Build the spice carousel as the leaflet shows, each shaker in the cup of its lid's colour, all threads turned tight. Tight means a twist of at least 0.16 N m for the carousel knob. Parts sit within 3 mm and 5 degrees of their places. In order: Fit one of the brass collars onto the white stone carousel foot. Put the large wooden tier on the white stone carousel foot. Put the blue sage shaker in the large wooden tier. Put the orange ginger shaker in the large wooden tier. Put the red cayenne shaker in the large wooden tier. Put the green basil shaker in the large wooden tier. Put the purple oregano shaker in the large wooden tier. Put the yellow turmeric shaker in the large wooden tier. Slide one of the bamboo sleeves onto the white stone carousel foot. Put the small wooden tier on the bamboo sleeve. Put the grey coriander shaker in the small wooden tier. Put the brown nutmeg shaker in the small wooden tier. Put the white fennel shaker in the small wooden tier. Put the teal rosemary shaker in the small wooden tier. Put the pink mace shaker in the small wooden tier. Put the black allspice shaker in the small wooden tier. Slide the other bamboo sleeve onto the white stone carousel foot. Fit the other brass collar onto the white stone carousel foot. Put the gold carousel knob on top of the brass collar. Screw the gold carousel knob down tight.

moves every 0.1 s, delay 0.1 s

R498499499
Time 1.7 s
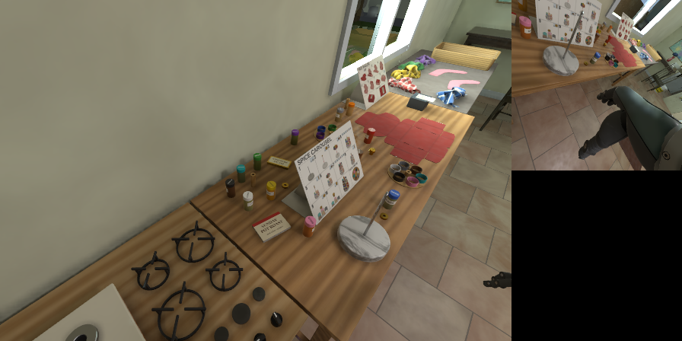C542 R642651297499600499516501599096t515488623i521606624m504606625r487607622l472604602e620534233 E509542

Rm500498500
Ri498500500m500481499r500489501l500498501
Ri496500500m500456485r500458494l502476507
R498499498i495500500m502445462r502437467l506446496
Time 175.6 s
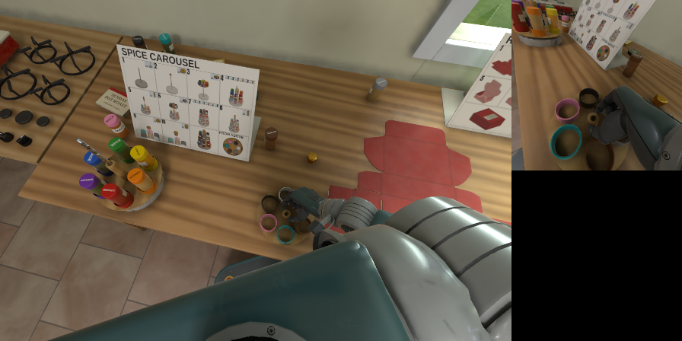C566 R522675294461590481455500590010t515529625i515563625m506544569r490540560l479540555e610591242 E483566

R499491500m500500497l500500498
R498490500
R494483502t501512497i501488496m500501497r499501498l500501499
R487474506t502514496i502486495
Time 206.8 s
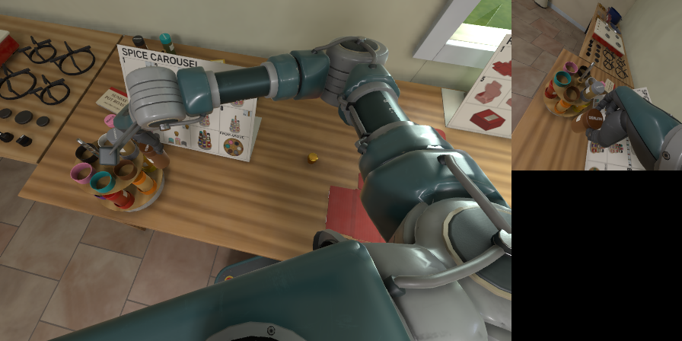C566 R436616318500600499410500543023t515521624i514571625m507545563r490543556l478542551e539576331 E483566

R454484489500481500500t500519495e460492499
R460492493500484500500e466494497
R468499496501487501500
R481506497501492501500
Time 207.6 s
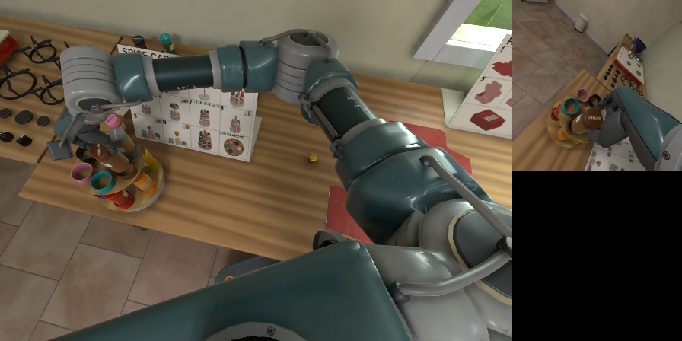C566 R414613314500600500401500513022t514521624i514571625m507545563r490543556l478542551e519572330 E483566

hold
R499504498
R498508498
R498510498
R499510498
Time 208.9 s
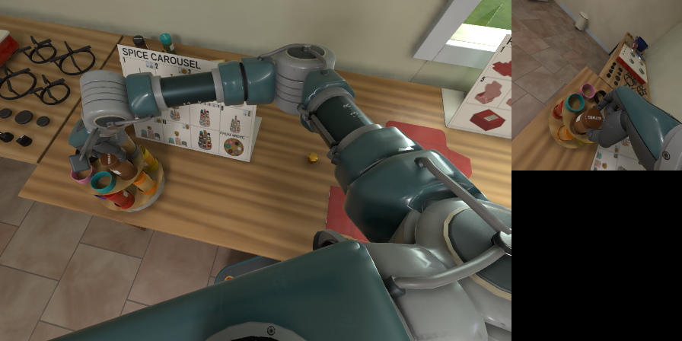C566 R414623314500600500401500514022t514521624i514571625m507545563r490543556l478542551e519577328 E483566

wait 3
R500500499t502518496
hold
hold
R500500499500501500500t501509498i502491498
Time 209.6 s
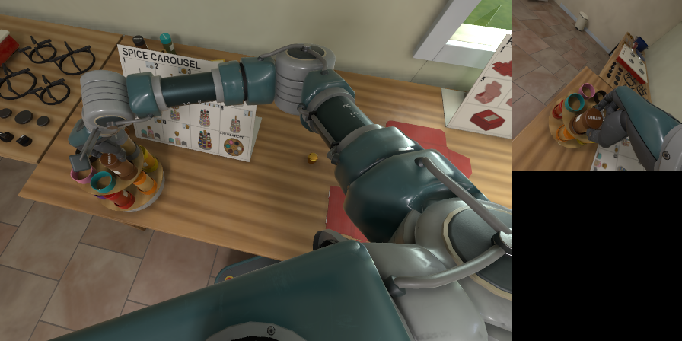C566 R414623314500600500401500514022t514521624i514571625m507545563r490543556l478542551e519577328 E483566

Rt499500500i500499500
Rt500499500i500501500
R500500498t500499500i500501500
Rt500499500i500502500
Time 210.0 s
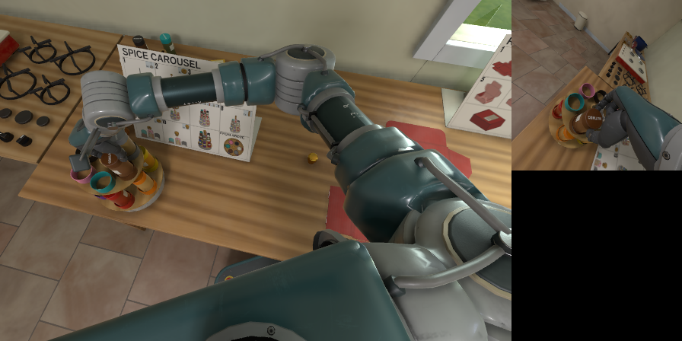C566 R414623314500600500401500514025t514519624i514573625m507545563r490543556l478542551e519577328 E483566

R500499498t500498500i500503500
R500492499t500493500i500508500m500499504r500499504l500499503
R500486499t501494500m500499506
R499486499m500500506r500498507l501498506
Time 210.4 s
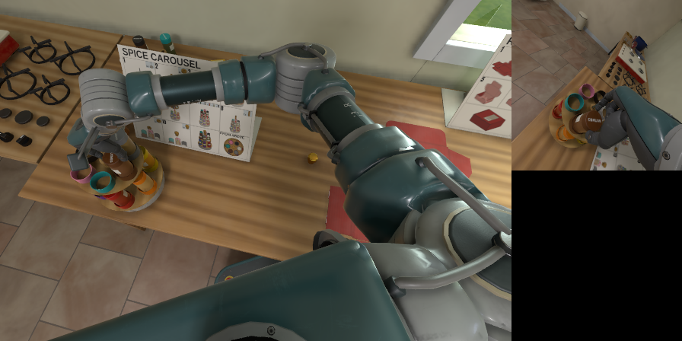C566 R414621314500600500401500515032t514515624i514578625m507544565r490542558l478541552e519577329 E483566

R500489498t501499500i501501500m500500506l501499503
R502486497t501499500i501501500m499500505r500500504
R508482495r500500502l500500502
R519486491m500500502r500500502
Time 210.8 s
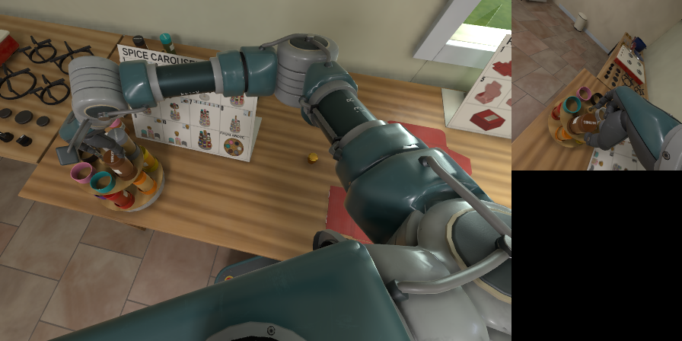C566 R415616313500600500401500514036t515512624i515581625m506544573r490541564l479540556e519573330 E483566

R531495485t500499500
R542502481r500500502l500500502e535508503
R548504478
R550504478l501500501
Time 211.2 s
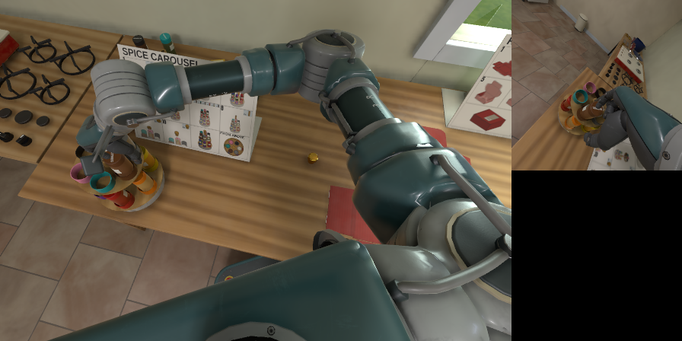C566 R429613308500600500401500515036t515511624i515582625m506544574r490541566l478539559e529573332 E483566

R548504478
R540504481
R531503484
R520502489
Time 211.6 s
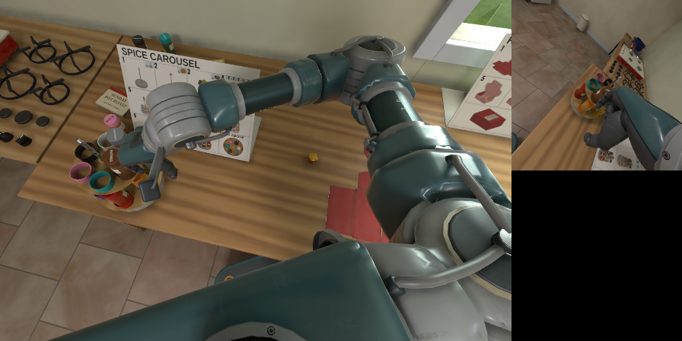C566 R448615300499600500401499515037t515511624i515582625m506544574r490541566l479539559e546575331 E483566

R511501493
R504501496
R501501498
hold
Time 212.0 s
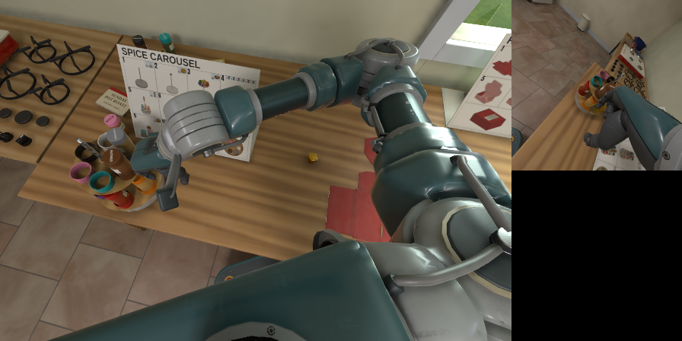C566 R452615297500600500401500515037t515511624i515582625m506544574r490541566l479539559e551575330 E483566

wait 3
R499499499
R498499498
hold
hold
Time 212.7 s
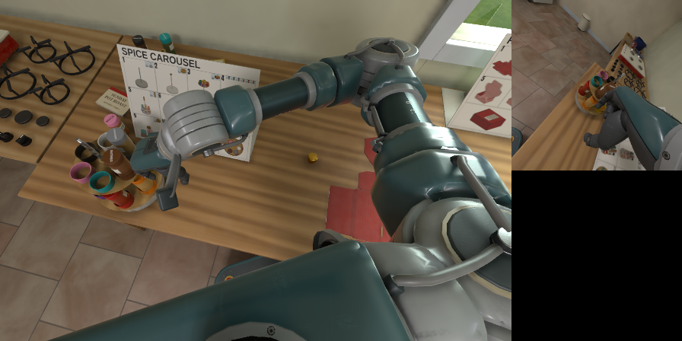C566 R452615297500600500401500514037t515511624i515582625m506544574r490541566l479539559e551575330 E483566

hold
B501501501
B504505503
R499500499 B508510505
B512517508
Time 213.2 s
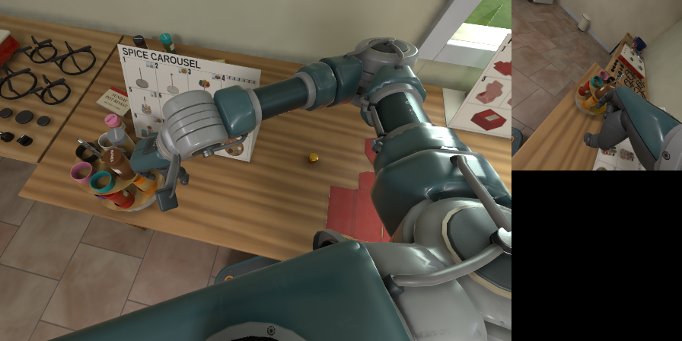C566 R452615297500600500401500515037t515511624i515582625m506544574r490541566l479539559e550575330 E483566

B515522512
B519528515
B523532518
B526537520
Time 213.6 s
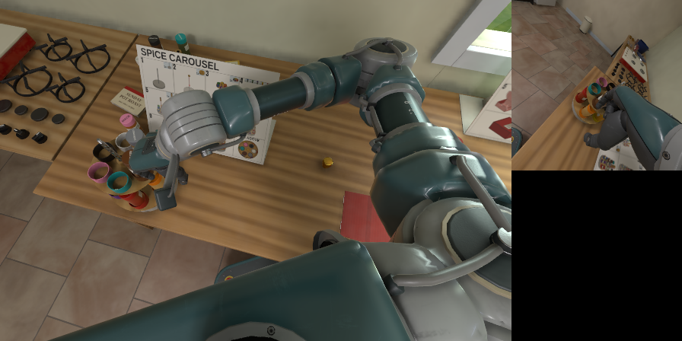C566 R452615298500600500401500514037t515511624i515582625m506544574r490541566l479539559e550575330 E483566

B529541522
B531545524
B534549526
B536552528
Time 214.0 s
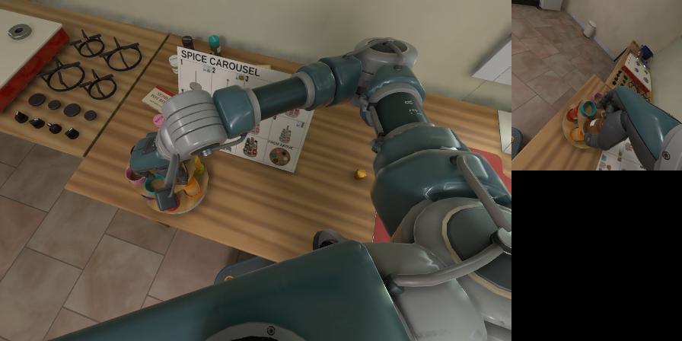C566 R452615297500600500401500514037t515511624i515582625m506544574r490541566l479539559e550575330 E483566

B538555529
B539558531
B540560532
B541561533
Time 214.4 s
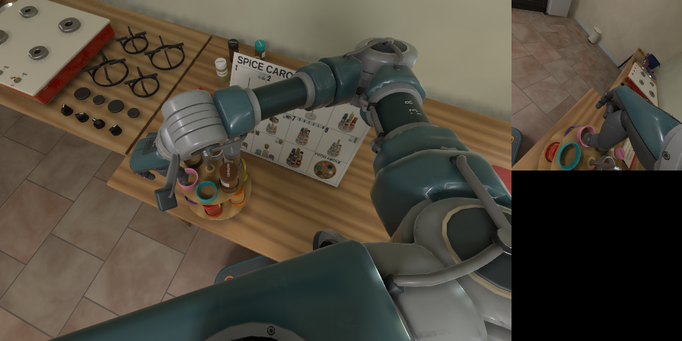C566 R452615297500600500401500514037t515511624i515582625m506544574r490541566l479539559e550575330 E483566

B542561533
B542561533
B542561532
B541561532
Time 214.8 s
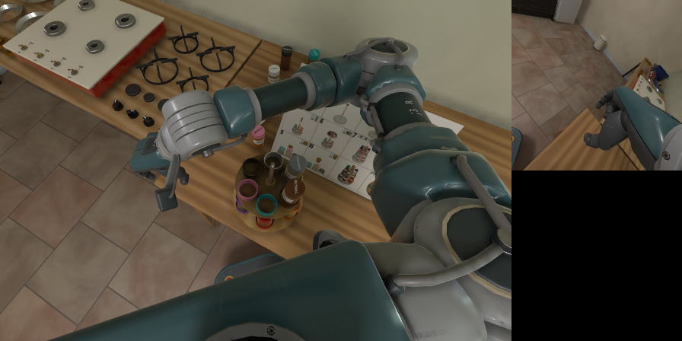C566 R452615297500600500401500514037t515511624i515582625m506544574r490541566l479539559e551575330 E483566

B541559532
B539557531
B538555529
B536552527
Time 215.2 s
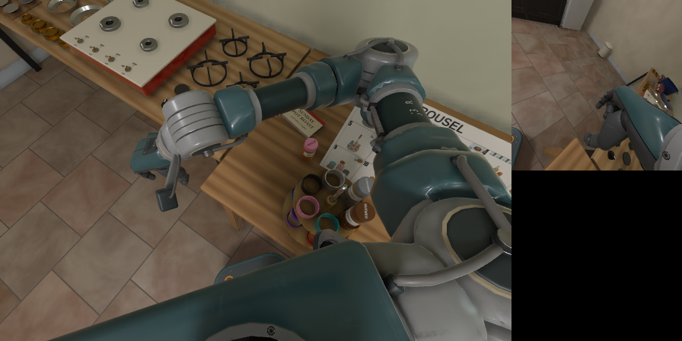C566 R452615297500600500401500514037t515511624i515582625m506544574r490541566l479539559e551575330 E483566

B534549526
B531545524
B528541522
B525536520
